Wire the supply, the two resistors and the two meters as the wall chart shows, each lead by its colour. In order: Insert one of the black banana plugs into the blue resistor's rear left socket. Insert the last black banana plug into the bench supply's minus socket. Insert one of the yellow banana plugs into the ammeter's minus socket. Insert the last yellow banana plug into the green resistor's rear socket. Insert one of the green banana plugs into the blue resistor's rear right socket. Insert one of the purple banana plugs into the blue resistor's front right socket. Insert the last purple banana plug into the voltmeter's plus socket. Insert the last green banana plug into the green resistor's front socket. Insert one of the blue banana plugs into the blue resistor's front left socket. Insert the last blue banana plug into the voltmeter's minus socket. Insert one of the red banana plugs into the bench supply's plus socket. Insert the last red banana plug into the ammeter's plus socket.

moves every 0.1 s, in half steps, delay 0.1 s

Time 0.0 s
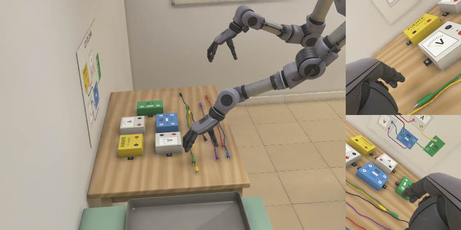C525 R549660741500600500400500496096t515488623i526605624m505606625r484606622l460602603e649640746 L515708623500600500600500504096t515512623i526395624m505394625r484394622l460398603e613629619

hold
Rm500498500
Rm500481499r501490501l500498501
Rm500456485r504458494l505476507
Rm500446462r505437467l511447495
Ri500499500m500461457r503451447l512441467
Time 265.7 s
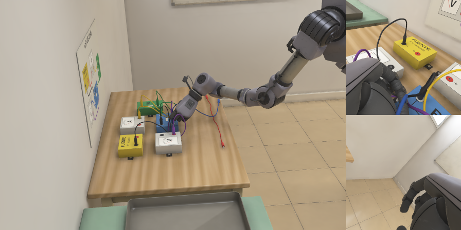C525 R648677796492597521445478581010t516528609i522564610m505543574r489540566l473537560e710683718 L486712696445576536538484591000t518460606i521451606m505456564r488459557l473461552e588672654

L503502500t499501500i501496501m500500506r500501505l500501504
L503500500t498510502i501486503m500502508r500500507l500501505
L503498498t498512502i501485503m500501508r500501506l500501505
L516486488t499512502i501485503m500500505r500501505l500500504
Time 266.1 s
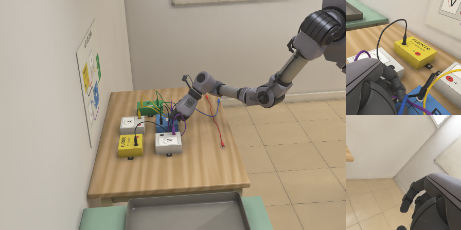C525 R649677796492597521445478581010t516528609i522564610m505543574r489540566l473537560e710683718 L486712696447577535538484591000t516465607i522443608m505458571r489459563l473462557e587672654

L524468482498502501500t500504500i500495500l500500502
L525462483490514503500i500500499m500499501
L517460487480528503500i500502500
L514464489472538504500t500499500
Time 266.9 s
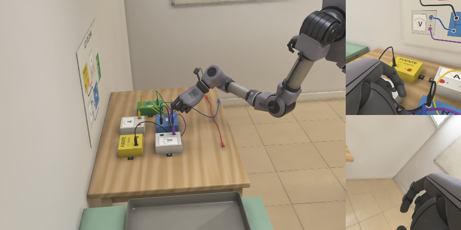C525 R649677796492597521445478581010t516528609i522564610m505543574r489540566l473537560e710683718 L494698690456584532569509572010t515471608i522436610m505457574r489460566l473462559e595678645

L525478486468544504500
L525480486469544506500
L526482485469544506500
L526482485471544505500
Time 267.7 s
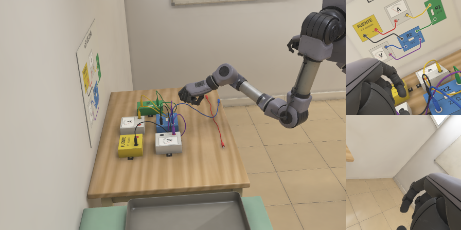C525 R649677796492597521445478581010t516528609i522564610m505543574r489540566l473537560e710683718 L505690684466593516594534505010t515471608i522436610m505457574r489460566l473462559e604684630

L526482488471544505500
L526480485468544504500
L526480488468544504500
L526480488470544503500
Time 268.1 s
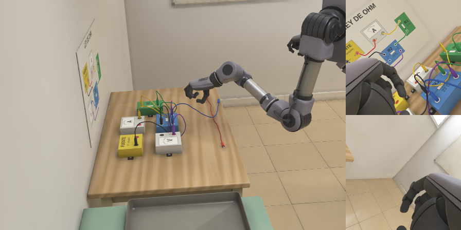C525 R649677796492597521445478581010t516528609i522564610m505543574r489540566l473537560e710683718 L511686680466594505588534468010t515471608i522436610m505457574r489460566l473462559e605684624

L527480486470544503500
L525482486471544505500
L526482488469544506500
L526482488470542503500
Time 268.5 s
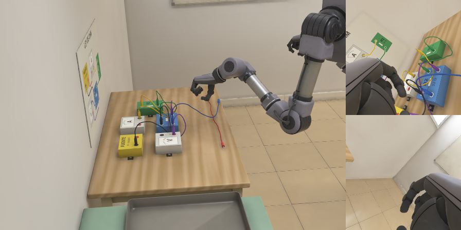C525 R649677796492597521445478581010t516528609i522564610m505543574r489540566l473537560e710683718 L516682677463593496571526435010t515471608i522436610m505457574r489460566l473462559e603684617

L524482489472540504500
L520484490480530503500
L518488491486520501500
L512494496492510499500
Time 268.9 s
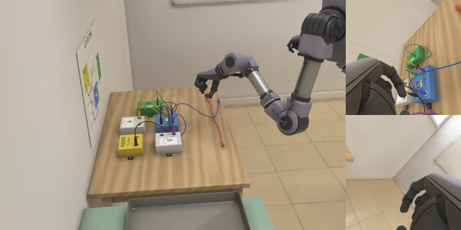C525 R649677796492597521445478581010t516528609i522564610m505543574r489540566l473537560e710683718 L521678675458590490551514415010t515471608i522436610m505457574r489460566l473462559e599683613

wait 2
L500500500500500500500
hold
B501501501
B503503511
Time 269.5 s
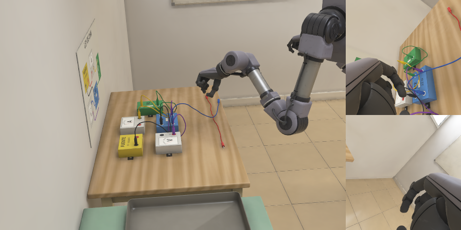C525 R649677796492597521445478581010t516528609i522564610m505543574r489540566l473537560e710683718 L522677674458590488548512413010t515471608i522436610m505457574r489460566l473462559e599682613

B506506527
B510510546
B513513557
B513515561
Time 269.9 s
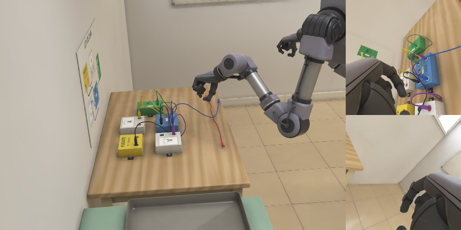C525 R631677794490597520437478575010t516528609i522564610m505543574r489540566l473537560e702683721 L517677661459590485556512418010t515471608i522436610m505457574r489460566l473462559e598682608

B512514557
B510511545
B506506527
L501502502 B503502513
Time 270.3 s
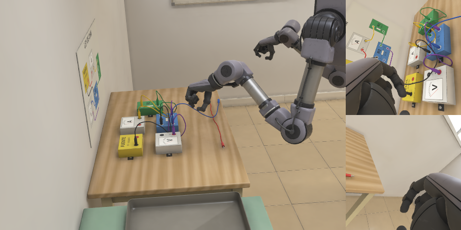C525 R602677786488597518427478565010t516528609i522564610m505543574r489540566l473537560e682683725 L509677637462590479568512428010t515471608i522436610m505457574r489460566l473462559e599682596

B505502516
B510505533
B514509550
B516511558
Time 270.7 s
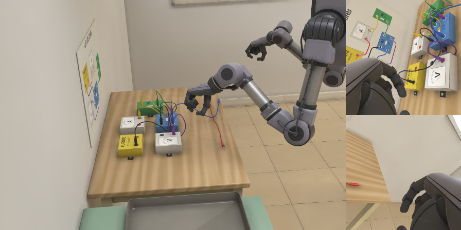C525 R590677783486597518422478559010t516528609i522564610m505543574r489540566l473537560e675683727 L508677627464590476573512433010t515471608i522436610m505457574r489460566l473462559e600682593

B517511559
B515509549
B510506534
B504502516
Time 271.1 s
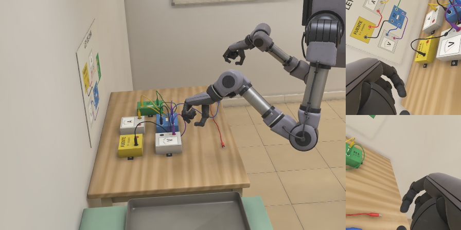C525 R562677770484597515414478546010t516528609i522564610m505543574r489540566l473537560e654683729 L505677603468590471583512445010t515471608i522436610m505457574r489460566l473462559e602682584

B504501513
B508502526
B514505544
B518506557
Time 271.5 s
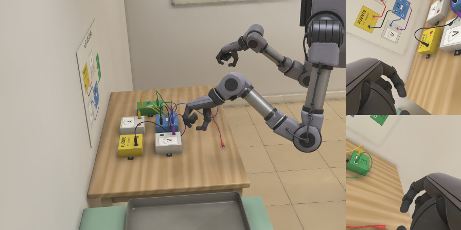C525 R552677764483597514411478540010t516528609i522564610m505543574r489540566l473537560e647683729 L506677595470590468586512451010t515471608i522436610m505457574r489460566l473462559e603682582

B519506560
B517505554
B513504542
B507503525
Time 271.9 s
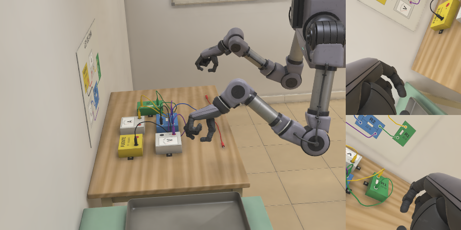C525 R526677747481597511406478525010t516528609i522564610m505543574r489540566l473537560e625683728 L509677572476590464593512466010t515471608i522436610m505457574r489460566l473462559e608682575

B504501512
B506500517
B511500535
B516501552
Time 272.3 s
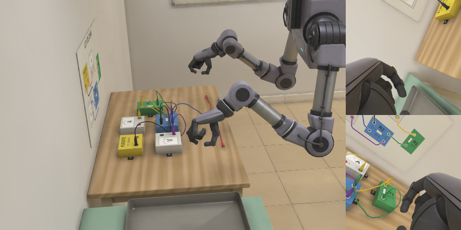C525 R518677741480597510404478519010t516528609i522564610m505543574r489540566l473537560e618683727 L512678565478590463595512472010t515471608i522436610m505457574r489460566l473462559e609682574

B520502561
B520502559
B517501550
B510501533
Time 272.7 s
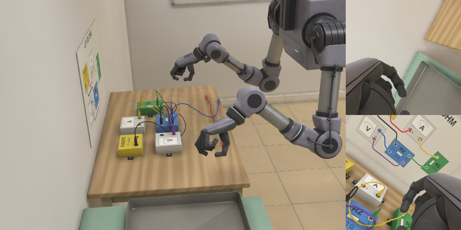C525 R496677719478597506402478503010t516528609i522564610m505543574r489540566l473537560e597683723 L520677545484590459599512488010t515471608i522436610m505457574r489460566l473462559e615682570

B504500515
hold
hold
hold
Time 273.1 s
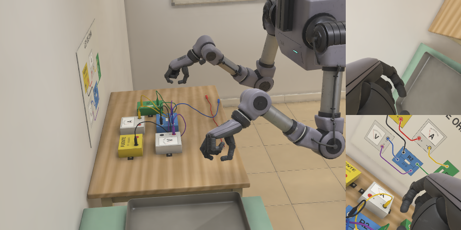C525 R492677714478597505402478499010t516528609i522564610m505543574r489540566l473537560e590683721 L523677541486590459599512492010t515471608i522436610m505457574r489460566l473462559e617682570

hold
hold
hold
R514510515503502500500
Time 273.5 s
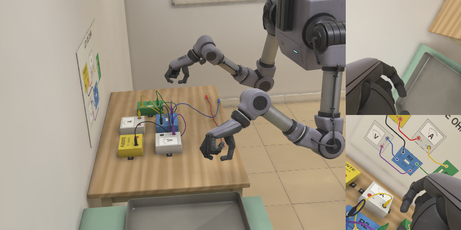C525 R492677714478597505402478499010t516528609i522564610m505543574r489540566l473537560e591683721 L523677541486590459599512492010t515471608i522436610m505457574r489460566l473462559e617682570

R529522531506506498500
R550534552512510496500
R563542565516512495500
R569548573519514495500
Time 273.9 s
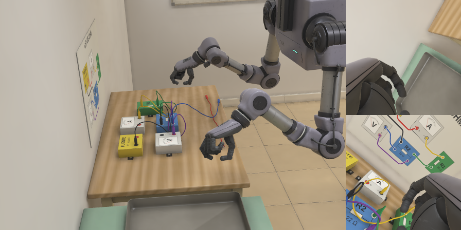C525 R499682722480597512402480503010t516528609i522564610m505543574r489540566l473537559e599681729 L523677541486590459599512492010t515471608i522436610m505457574r489460566l473462559e617682570

R573552578519516495500
R575554578519516495500
R577554580521516494500
R574554579521516494500
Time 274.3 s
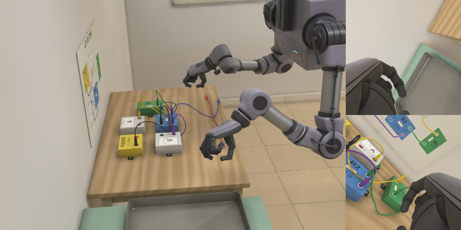C525 R515693739486595528402482511010t516528609i522564610m505543574r489540566l473537560e618670749 L523677541486590459599512492010t515471608i522436610m505457574r489460566l473462559e617682570

R574554579521516494500
R574552579521516494500
R573552578519516495500
R571552576519516495500
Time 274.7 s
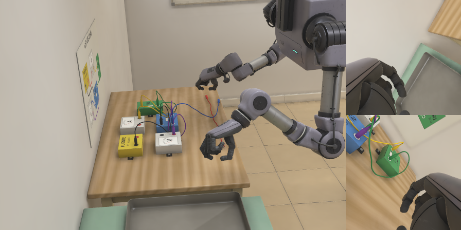C525 R531704756494590543403484520010t516528609i522564610m505543574r489540566l473537560e630653764 L523677541486590459599512492010t515471608i522436610m505457574r489460566l473462559e617682570

R567548570519514495500
R553538555515512496500
R539528541509508498500
R519512521504504499500
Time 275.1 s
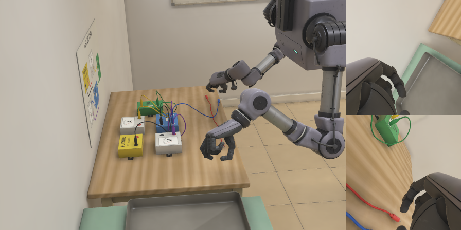C525 R544713770500585553405483527010t516528609i522564610m505543574r489540566l473537560e636645768 L523677540486590459599512492010t515471608i522436610m505457574r489460566l473462559e617682570

R506504505
hold
hold
R501514504510502500500
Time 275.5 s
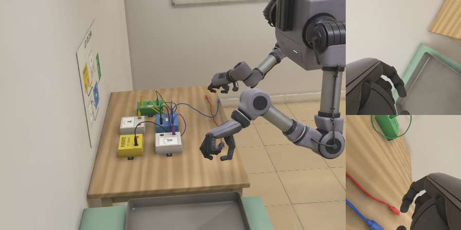C525 R545714772501584555405483527010t516528609i522564610m505543574r489540566l473537560e637644768 L523677540486590459599512492010t515471608i522436610m505457574r489460566l473462559e617682570

R502532509520502500500
R504548502526504500500
R502552503530504502500
R501544502524502502500
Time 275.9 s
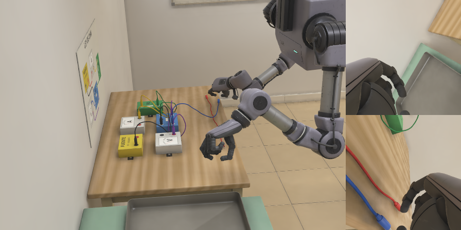C525 R546721773502575566406479527010t516528609i522564610m505543574r489540566l473537560e640655756 L523677541486590459599512492010t515471608i522436610m505457574r489460566l473462559e617682570

R500532500514500502500t500501500i500498500
R500524500506500501500t500505500i500495500
R502520499i500495500
R500512500i500495500
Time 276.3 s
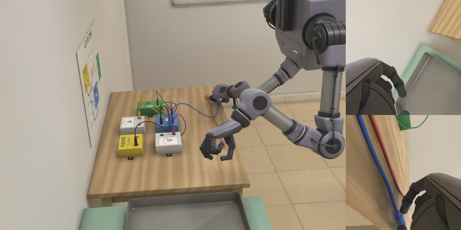C525 R546728774502568573406476525006t515531609i522561610m505543574r489540566l473537560e640664745 L523677541486590459599512492010t515471608i522436610m505457574r489460566l473462559e617682570

Rt501502500i499495500
Rt501502500i499495500
Rt501503500i499495500
R504506499t501499500i500499500
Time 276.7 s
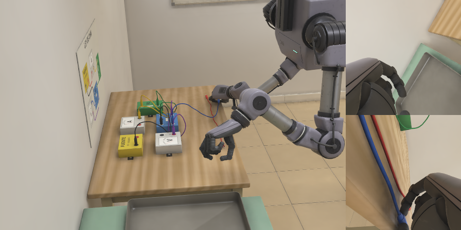C525 R545728774502568573406475525001t514534608i522557610m505543574r489540566l473537560e639665745 L522677541486590459599512492010t515471608i522436610m505457574r489460566l473462559e617682570

Rt502502498i500497498m500500499r500500499l500500499
Rt502505497i500494496m500500497r500500497l500500498
Rt502508497i500492496l500500497
R504506499t501507498m500500497r500500497
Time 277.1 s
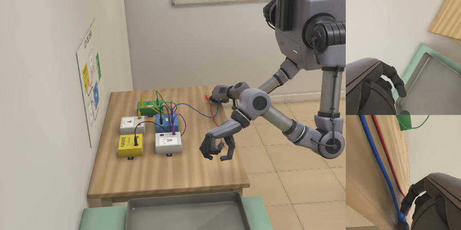C525 R545728774502568573406475525000t515535607i522556609m505543572r489540564l473537558e639665745 L522677541486590459599512492010t515471608i522436610m505457574r489460566l473462559e617682570

Ri499492497m500500497r500500497l500500498
R504502499t501508497i499490495m500500497l500500498
R503484498498500497500t503513494i499486492m500500497r500500497l500500498
R500464493492498496500t503514493i499485491m500500497l500500498
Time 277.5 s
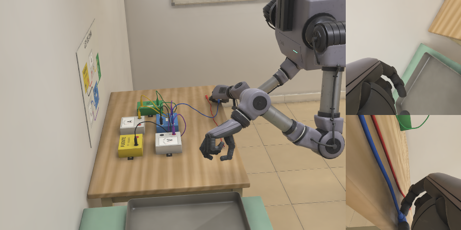C525 R546728773502568573406476525000t514535608i522556609m505543569r489540561l473537555e640665745 L522677541486590459599512492010t515471608i522436610m505457574r489460566l473462559e617682570

R485442474482492493500i499486491m500500497r500501497l500501498
R471434446469486489500t502509496i499490494m500500497l500501498
R461440419461482485500t502508497i499491495m500500497r500501498l500501498
R451446404458480485500m500501498r500501499
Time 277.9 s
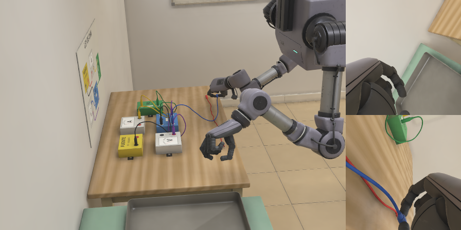C525 R542717765502580560403486522000t514535608i522555610m505544565r488541557l473538553e640659751 L523677541486590459599512492010t515471608i522436610m505457574r489460566l473462559e617682570

R447454399456480486500t502507497i500492496r500501499l500501499
R447458399455480484500t502509496i499491495m500501499r500501499
R450460402458480485500t502510495i499489493r500501499l500501499
R446458397455480484500t502512494i499488492l500501499
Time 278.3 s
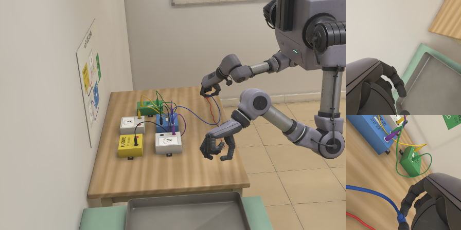C525 R532708743505594534400502509000t514535608i522555610m505545563r488542556l472539551e632664752 L523677541486590459599512492010t515471608i522436610m505457574r489460566l473462559e617682570

R443460397455480484500t503514493i499486491
R442460401455480484500t503515492i499485490
R441460404457480483500t504516492i499484489
R441460407457482483500
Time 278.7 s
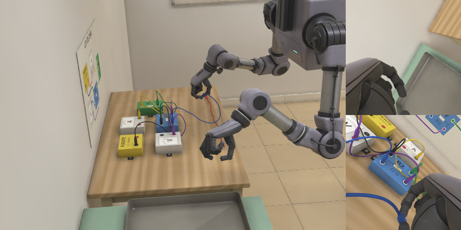C525 R520699721513599504401513491000t514535608i522555610m505545563r488543556l472540550e614672747 L523677541486590458599512492010t515471608i522436610m505457574r489460566l473462559e617682570

R434462404454482483500
R430468410455482484500
R420474413455482484500
R412480419457482483500
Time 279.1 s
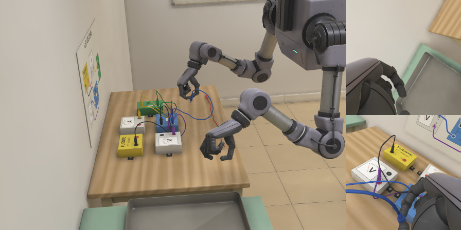C525 R507691699526593476406519471000t514535608i522555610m505545563r488543556l472540550e591677739 L523677541486590458599512492010t515471608i522436610m505457574r489460566l473462559e617682570

R403490426455482484500
R397500435455482484500
R394514441462486486500
R393530443471490489500
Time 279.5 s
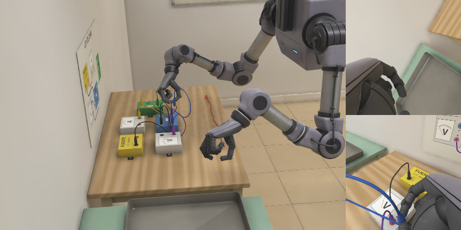C525 R487689683542578454414518452000t514535608i522555610m505545563r488543556l472540550e567675727 L523677541486590458599512492010t515471608i522436610m505457574r489460566l473462559e617682570

R415560452484496495500
R442582467
R470584480502502499500
R488564494
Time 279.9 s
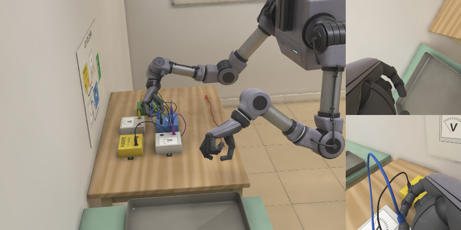C525 R471701674547571448417515446000t514535608i522555610m505545563r488543555l472540550e550667713 L523677541486590458599512492010t515471608i522436610m505457574r489460566l473462559e617682570

R497538500
R501516502
Rt503512494i499488492
Rt502507497i499492495
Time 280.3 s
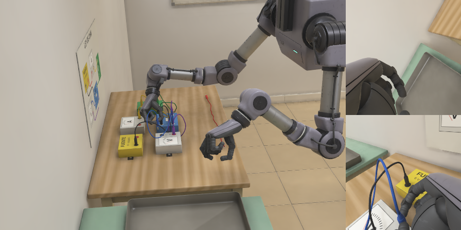C525 R471707673547571448417516447000t514535608i522555610m505545563r488543555l472540550e548666710 L523677541486590459599512492010t515471608i522436610m505457574r489460566l473462559e617682570

hold
R502502499
R511504489
R521506479
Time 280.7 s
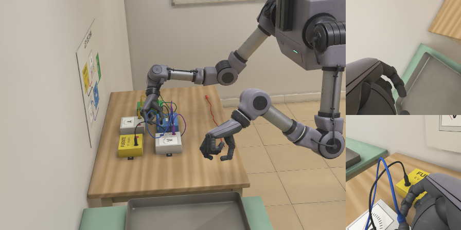C525 R471708673547571448417516447000t514535608i522555610m505545563r488543555l472540550e549667710 L523677541486590459599512492010t515471608i522436610m505457574r489460566l473462559e617682570

R521516479500502500500
R513522487
R504516495
hold
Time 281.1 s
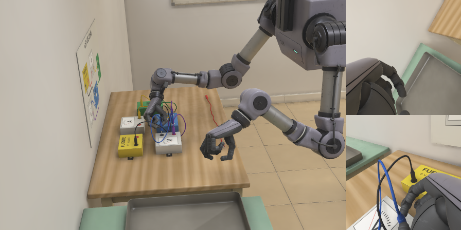C525 R475711669546572448416516448000t514535608i522555610m505545563r488543555l472540550e553670708 L523677541486590459599511492010t515471608i522436610m505457574r489460566l473462559e617682570

hold
hold
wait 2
R500502500
R501504502
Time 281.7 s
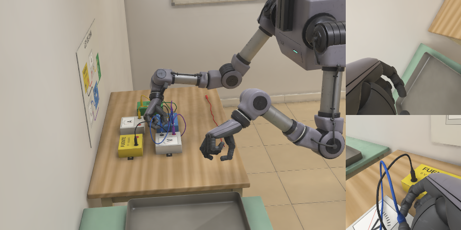C525 R474711669546571448416516448000t514535608i522555610m505545563r488543555l472540550e553670708 L523677541486590459599512492010t515471608i522436610m505457574r489460566l473462559e617682570

R502504499
R500504500
R500502500
hold
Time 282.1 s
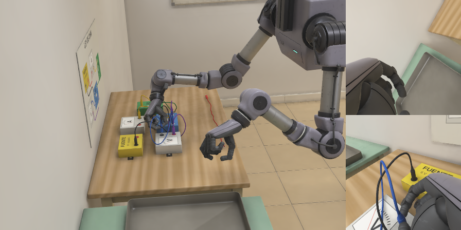C525 R475712669547571448416516448000t514535608i522555610m505545563r488543555l472540550e553670708 L523677541486590459599512492010t515471608i522436610m505457574r489460566l473462559e617682570

R500502500
hold
hold
hold
